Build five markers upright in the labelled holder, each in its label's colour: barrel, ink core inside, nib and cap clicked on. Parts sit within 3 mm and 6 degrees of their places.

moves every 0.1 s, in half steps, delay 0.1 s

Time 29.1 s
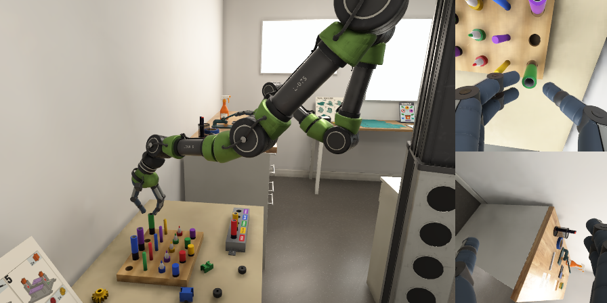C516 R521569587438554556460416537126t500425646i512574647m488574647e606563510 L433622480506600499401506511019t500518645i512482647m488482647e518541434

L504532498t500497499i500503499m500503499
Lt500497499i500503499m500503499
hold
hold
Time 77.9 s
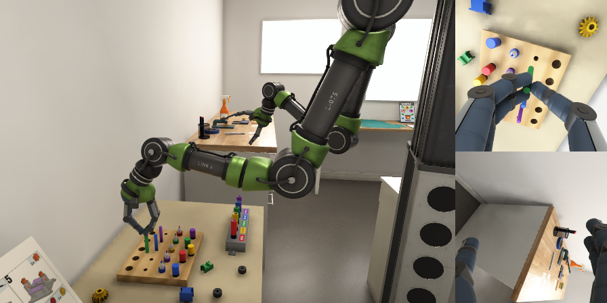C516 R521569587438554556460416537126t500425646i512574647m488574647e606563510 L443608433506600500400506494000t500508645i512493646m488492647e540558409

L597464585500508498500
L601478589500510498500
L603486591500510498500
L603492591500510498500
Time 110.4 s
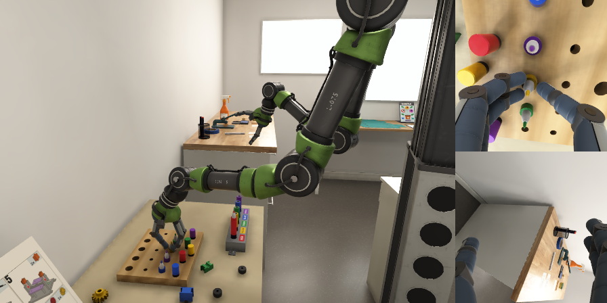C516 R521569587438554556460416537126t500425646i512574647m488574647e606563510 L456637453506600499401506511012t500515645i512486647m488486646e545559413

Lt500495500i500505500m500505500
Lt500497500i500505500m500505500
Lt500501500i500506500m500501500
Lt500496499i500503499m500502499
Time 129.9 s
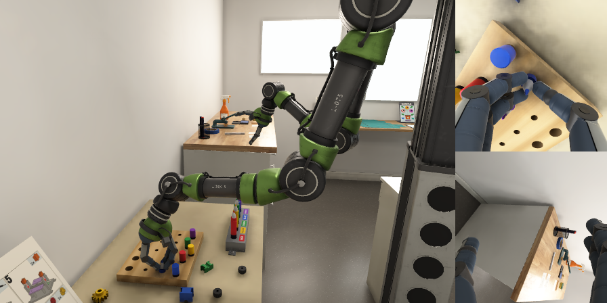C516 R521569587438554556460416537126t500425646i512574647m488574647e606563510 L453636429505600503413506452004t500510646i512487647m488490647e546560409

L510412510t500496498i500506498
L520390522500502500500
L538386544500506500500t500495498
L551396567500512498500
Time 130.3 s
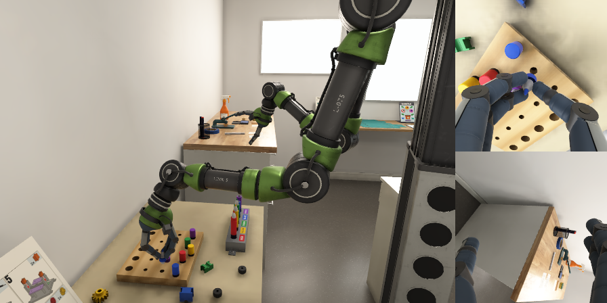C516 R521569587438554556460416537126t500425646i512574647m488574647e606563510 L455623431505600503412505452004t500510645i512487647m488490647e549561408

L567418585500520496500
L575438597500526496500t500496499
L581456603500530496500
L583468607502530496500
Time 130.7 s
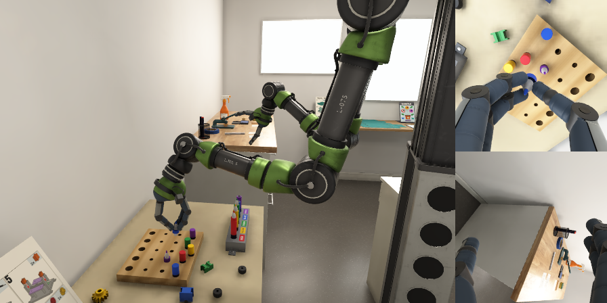C516 R521569587438554556460416537126t500425646i512574647m488574647e606563510 L465610445506600502408506462004t500510646i512487647m488490647e554562410

L585478609502530494500
L585486611502530494500
L587494611502530494500
L585498611502530496500
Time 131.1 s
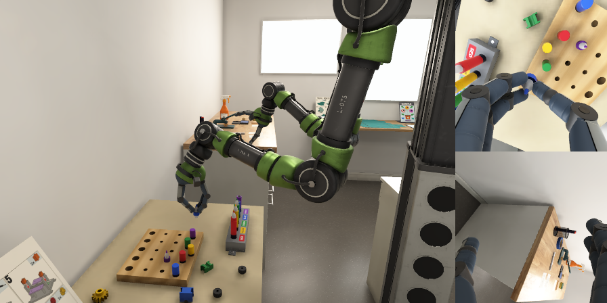C516 R522569587438554556460416537126t500425646i512574647m488574647e606563510 L479606463509600501403509478004t500510646i512487647m488490647e557562412

L585498611502530496500
L585500611502530496500
L587500611502532496500
L587504611502530496500
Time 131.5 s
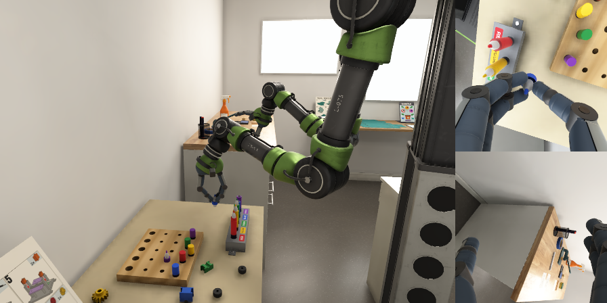C516 R522569587438554556460416537126t500425646i512574647m488574647e606563510 L493606481511599500401511495004t500510646i512487647m488490647e558562416

L585510609502528496500
L579516601502522496500
L563528579502514496500
L545534557
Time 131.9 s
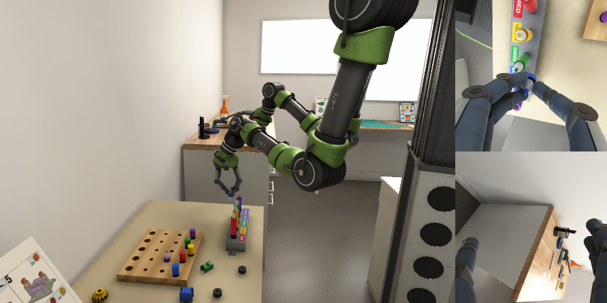C516 R522569587438554556460416537126t500425646i512574647m488574647e606563510 L505608497512599498401512509004t500510646i512487647m488490647e558560422

L526528530
hold
hold
hold
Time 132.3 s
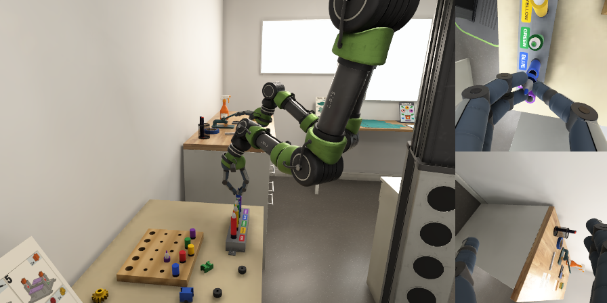C516 R522569588438554556460416537126t500425646i512574647m488574647e606563510 L510612505513599498402513512004t500510646i512487647m488490647e558560426

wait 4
L500498496
hold
hold
hold
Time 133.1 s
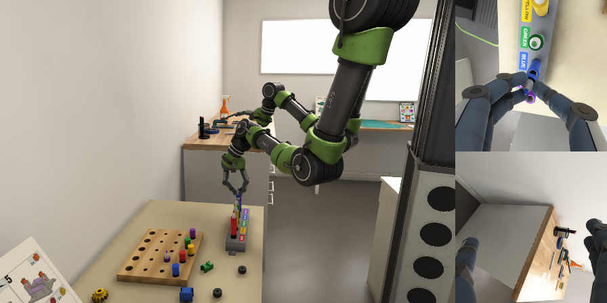C516 R522569587438554556460416537126t500425646i512574647m488574647e606563510 L510612505513599499402513512004t500510646i512487647m488490647e558560425

L500506496502500504500
L498512496
L498518496502500506500
L498520498
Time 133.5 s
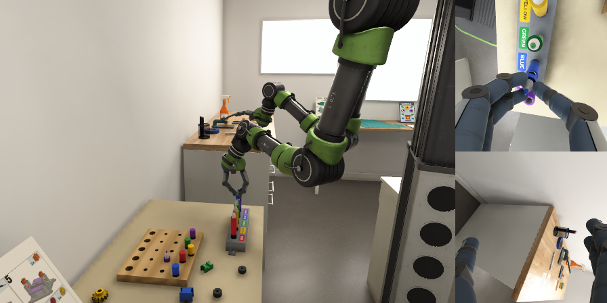C516 R522569587438554556460416537126t500425646i512574647m488574647e606563510 L510614504512599499401512512004t500510646i512487647m488490647e558560425

L500526498502500502500
L500532498
L500534498
L502534496
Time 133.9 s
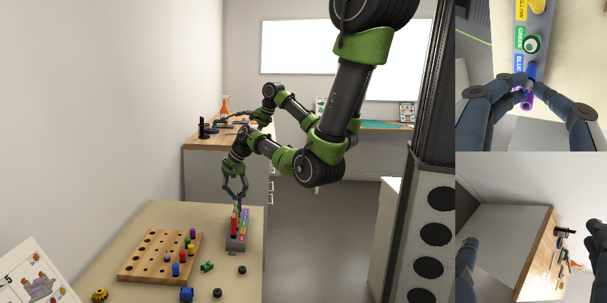C516 R522569587438554556460416537126t500425646i512574647m488574647e606562510 L509617505511599500401510513003t500509645i512487647m488490647e558560424

L504534494
L502530492
L502514492
L502498492
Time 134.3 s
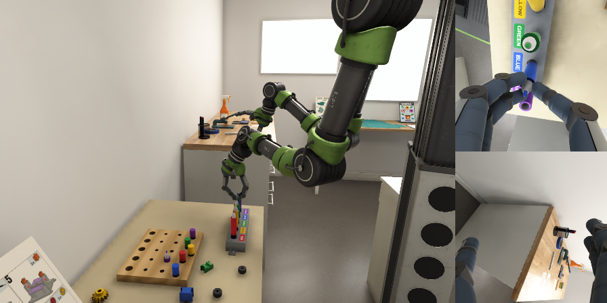C516 R522569587438554556460416537126t500425646i512574647m488574647e606562510 L509618505511599501401510513003t500508645i512486647m488489646e558560425

L504494494
hold
hold
hold
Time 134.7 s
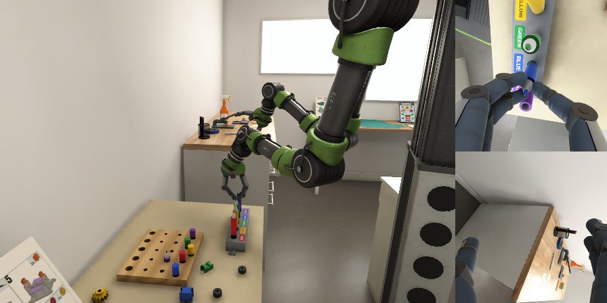C516 R521569588438555556460416537126t500425646i512574647m488574647e606563510 L509617505511599500401511512004t500509645i512487647m488489647e558560424

hold
hold
hold
Lt500498499i500503499m500502499
Lt500499500i500500501m500499500
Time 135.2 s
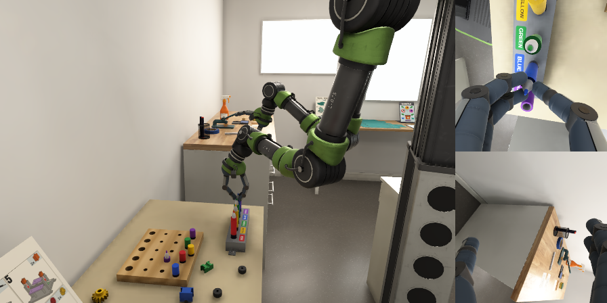C516 R522569587438554556460416537126t500425646i512574647m488574647e606563510 L510617504511599500401511512004t500509646i512487647m488490647e559560424

Lt500502500i500498500m500498500
Lt500503500i500497500m500497500
Lt500505500i500496499m500496500
Lt500510500i500492499m500492500
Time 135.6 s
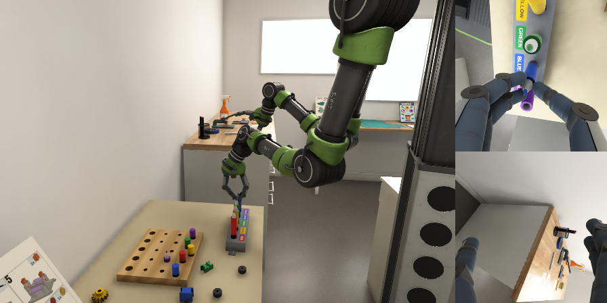C516 R522569587438554556460416537126t500425646i512574647m488574647e606563510 L510617504511599500401511512008t500511646i512485647m488488647e559560424

Lt500513500i500491499m500490500
L500498498t500510500i500494500
hold
hold
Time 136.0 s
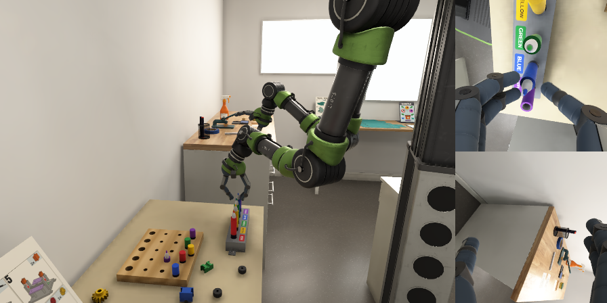C516 R522569587438554556460416537126t500425646i512574647m488574647e606563510 L510617504511599500401511512028t500523646i512477647m488478647e559560424

hold
hold
L502484498
L502460498
L492440486
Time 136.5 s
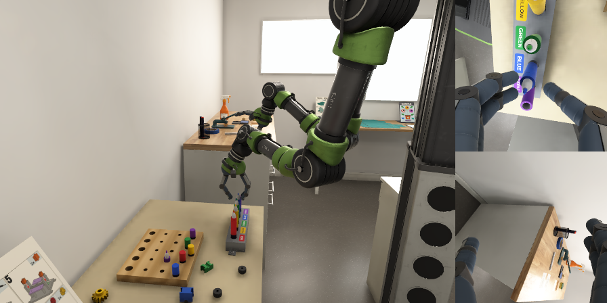C516 R522569587438554556460416537126t500425646i512574647m488574647e606563510 L510615504511599500401511512030t500524646i512477647m488477647e559560424

L474434466
L451446439
L429468415
L415486399498498502500
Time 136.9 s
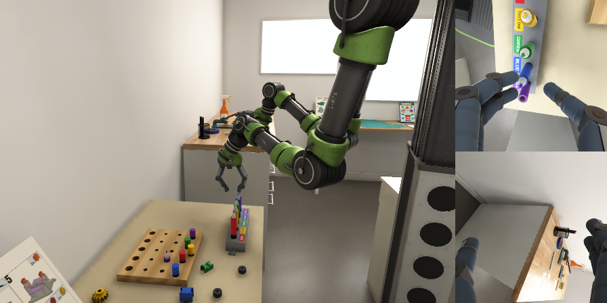C516 R522569588438554556460416537126t500425646i512574647m488574647e606563510 L505607499511599500401511512030t500524646i512477647m488477647e558560422

L409494391498496502500
L407498389498494504500
L407498389500494504500
L407500391500494504500
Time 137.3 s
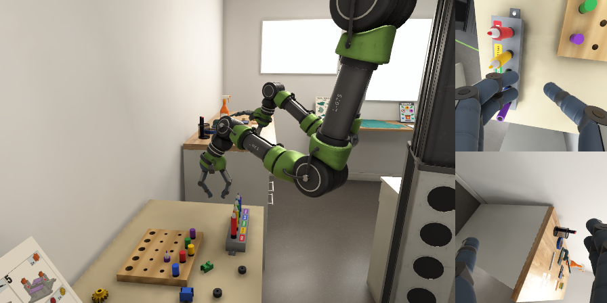C516 R521569587438554556460416537126t500425646i512574647m488574647e606563510 L490606482510600500401510510030t500524646i512477647m488477647e557562416

L407502389500494504500
L407508391498494504500
L407514391498494504500
L409524393498494504500
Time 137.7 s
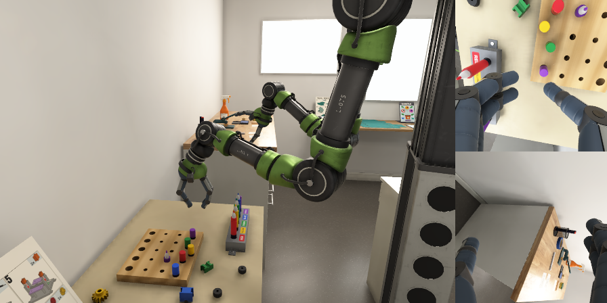C516 R522569587438554556460416537126t500425646i512574647m488574647e606563510 L472607462508600500401508506030t500524646i512477647m488477647e555562411

L411538395
L421558403498496504500
L433578417500496504500
L451586437500496504500
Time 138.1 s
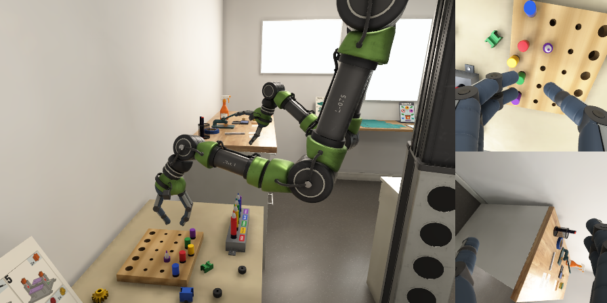C516 R521569587438554556460416537126t500425646i512574647m488574647e606563510 L460614447507600500400507504030t500524646i512477647m488477647e552561410

L468582462
L486562480
L496536492
hold
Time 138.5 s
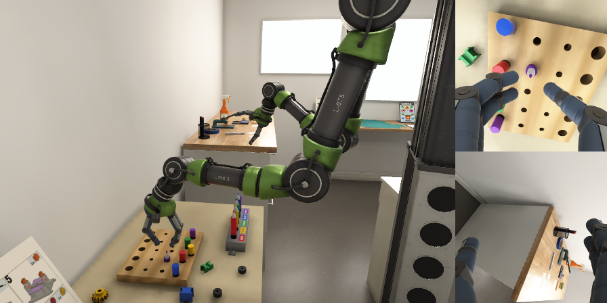C516 R521569587438554556460416537126t500425646i512574647m488574647e606563510 L454627441506600500400506503030t500524646i512477647m488477647e548561409

hold
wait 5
L502500500
hold
hold
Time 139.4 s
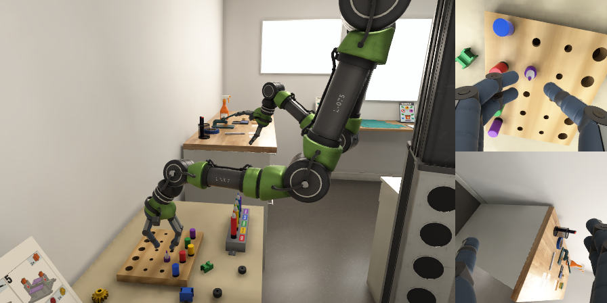C516 R521569587438554556460416537126t500425646i512574647m488574647e606563510 L454627441506600500400506503030t500524646i512477647m488477647e549561409

L500498500
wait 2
L502522500t500495500i500506500m500505500
L502542500
L502552498t500495500i500506500m500505500
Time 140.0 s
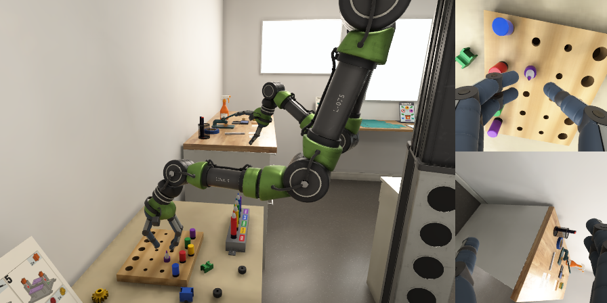C516 R521569587438554556460416537126t500425646i512574647m488574647e606563510 L454628441506600500400506503029t500523646i512477647m488478647e548561409

L502546498t500495500i500506500m500506500
L502530498t500495500i500506500m500505500
Lt500495500i500506500m500505500
Lt500495500i500506500m500506500
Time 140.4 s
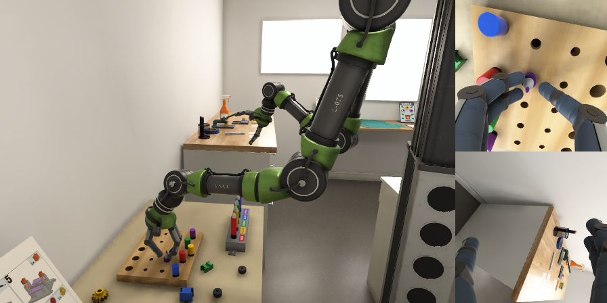C516 R521569587438554556460416537126t500425646i512574647m488574647e606563510 L454636441506600500400506503015t500517646i512485647m488484647e547560410

Lt500495500i500506500m500506500
Lt500495500i500506500m500506500
Lt500494500i500504499m500506500
Lt500498499m500502499
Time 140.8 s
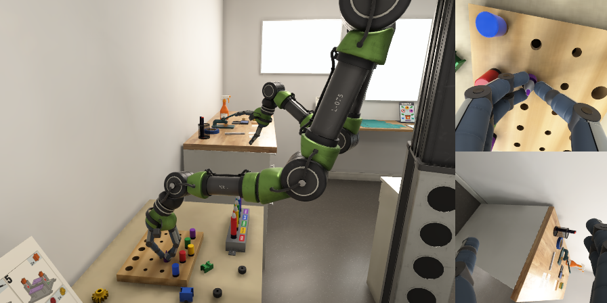C516 R522569587438554556460416537126t500425646i512574647m488574647e606563510 L454636441506600500400506503004t500512646i512489648m488491648e547560410

Lt500495498i500506498m500504498
L502488498t500495497i500506497
L502464500
L506432506t500496498
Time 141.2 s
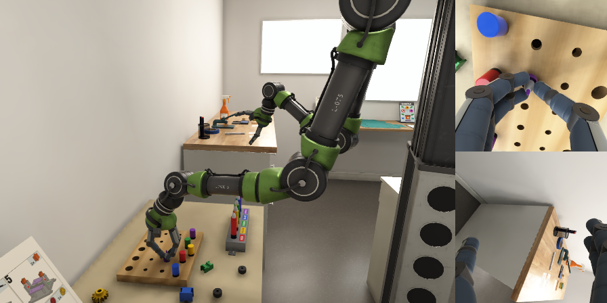C516 R521569587438554556460416537126t500425646i512574647m488574647e606563510 L454636441506600500400506503004t500511646i512489648m488490647e547560410

L514402516
L530392534i500505498m500503498
L545396557
L561416577498502498500i500506498m500503498
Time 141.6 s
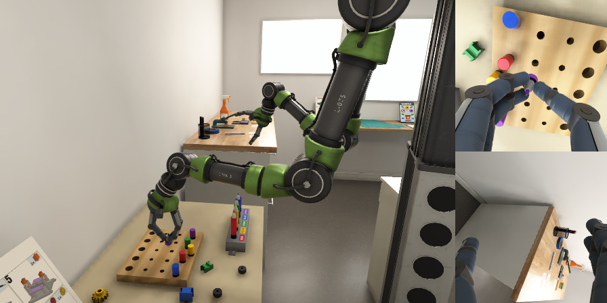C516 R521569587438554556460416537126t500425646i512574647m488574647e606563510 L458619446505600500400505503004t500511645i512489647m488491647e551561409

L571434591498504496500m500504499
L579452601500504494500
L583466605500504494500
L583478607500506494500t500495498
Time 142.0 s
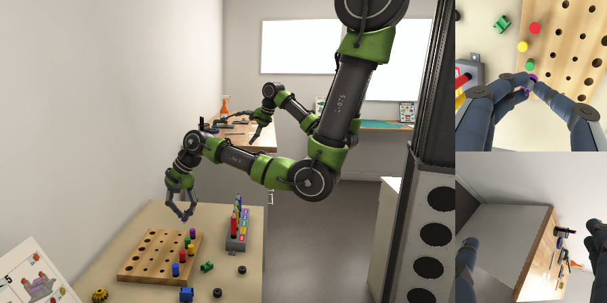C516 R521569587438554556460416537126t500425646i512574647m488574647e606563510 L470610462508600499400508505003t500511645i512490648m488491647e554562412

L583486607t500496499
L585492607500506496500t500496498
L585496607500506496500t500497499i500505498m500503499
L585496607500506496500
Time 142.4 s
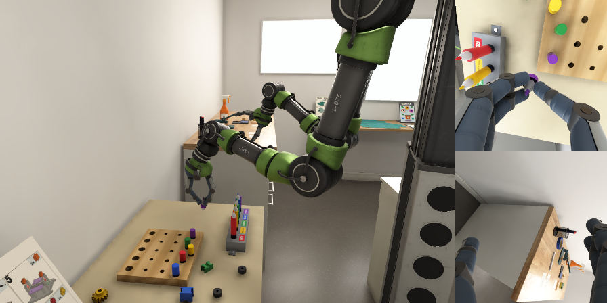C516 R521569587438554556460416537126t500425646i512574647m488574647e606563510 L482608477509600498401509507003t500511645i512490648m488491647e555561415

L585498609502504494500
L585498607502504494500
L585500607502506496500
L585502605500506496500
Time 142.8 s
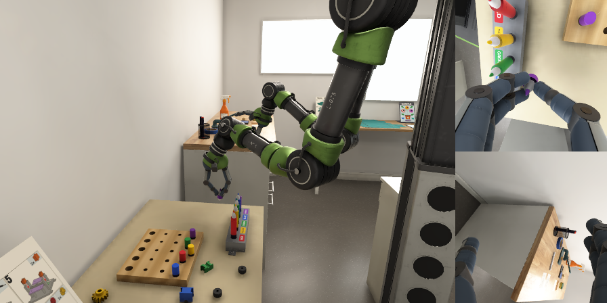C516 R522569587438554556460416537126t500425646i512574647m488574647e606563510 L497608498512599498401512511004t500511645i512490648m488491647e555559424

L583506603
L573512591500502496500
L557522573
L537522546
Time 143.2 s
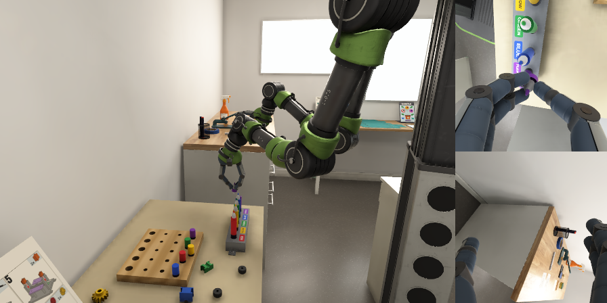C516 R522569588438554556460416537126t500425646i512574647m488574647e606563510 L509610513513599497402514513004t500511645i512490648m488491647e555556434

L520514522
L508504508502500500500
hold
hold
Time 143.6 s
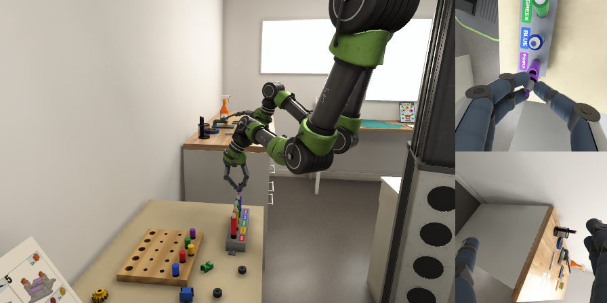C516 R522569587438554556460416537126t500425646i512574647m488574647e606563510 L512612517514599498402514513004t500511645i512490648m488491647e555556436

hold
L500506496504500500500
L500514494506500498500
L500520492
L500522494504500500500
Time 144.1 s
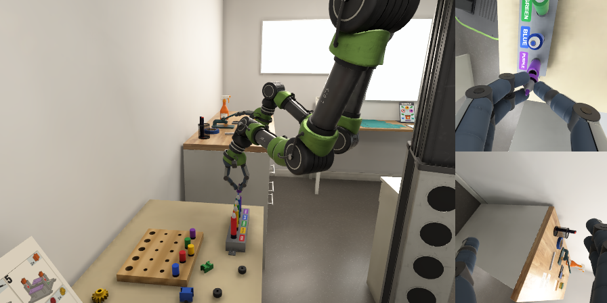C516 R522569588438554556460416537126t500425646i512574647m488574647e606563510 L512613516514599500402514513004t500511645i512490648m488491647e555556434

L500526496
L502532498
L502536498
L502536496
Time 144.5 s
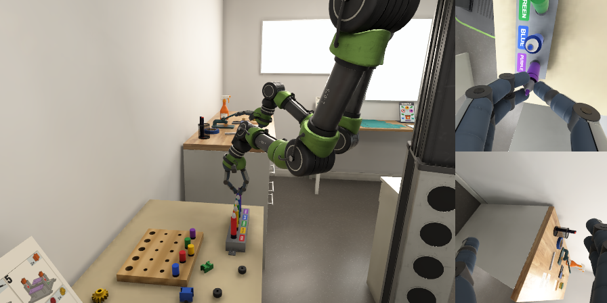C516 R522569587438554556460416537126t500425646i512574647m488574647e606562510 L511617517514599501402514513003t500511645i512489647m488491647e555556434

hold
L502530492t500496499i500506498m500504498
L502514492
L502498492
